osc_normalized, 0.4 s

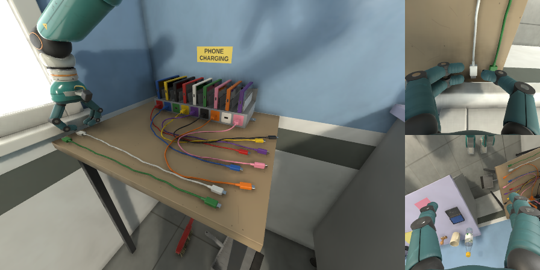R 361 -92 447, 0 0 -100, 0 100 0, 126, tips 0 -75 146, 12 74 147, -12 74 147. L 186 637 27, -8 4 -100, -93 -36 6, 27, tips 0 23 130, 12 -21 131, -12 -22 131. Base. Head 46 31. Camera 171 65 254, 60 62 -52, 72 -70 0

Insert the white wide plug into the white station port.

[0.000, 0.000, 0.000, 0.000, 0.000, 0.000, -1.00, 0.000, 0.000, 0.000, 0.000, 0.000, 0.000, 0.000, 0.000, 0.000, 0.004, 0.000, 0.006, 0.000, 0.000, 0.000, 0.57, 0.000, 0.000, 0.000, 0.000, 0.000, 0.000, 0.000, 0.000, 0.000, 0.000, 0.000, 0.000, 0.000, 0.000]
